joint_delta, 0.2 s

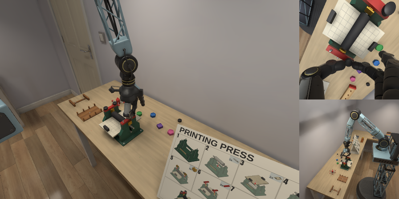R joints 4 49 -5 122 23 10 -53, 576 -79 143, 0 0 -100, 92 39 0, 15, tips 0 -22 158, 30 95 176, 0 17 160, -30 98 175. Torso joints 751. Base. Camera 148 -519 640, 66 50 -56, 58 -81 -3

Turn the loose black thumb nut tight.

R470503465502630511674485t500507496m500488494r500500500
